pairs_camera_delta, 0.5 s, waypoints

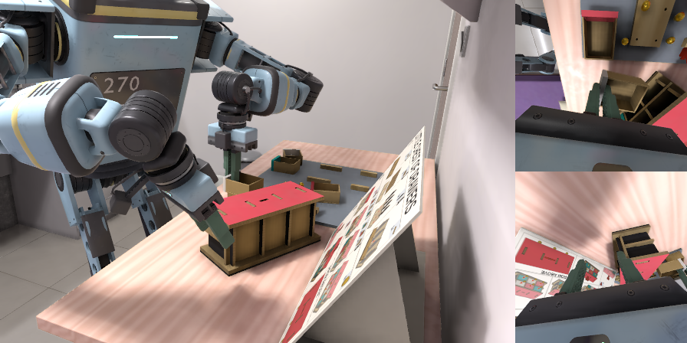R -69 93 633, 37 73 58, -61 -28 74, 57. L -61 10 959, -3 94 33, 82 21 -54, 7. Base. Camera 426, 3 -94 -33

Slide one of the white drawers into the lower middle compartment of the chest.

R: position x=+0 y=+0 z=+0 | L: position x=-12 y=+63 z=-30 rotation rx=-0.8 ry=+17.1 rz=+6.1 grip=-3 | base forward=+0 left=+0 turn_left=+0.0
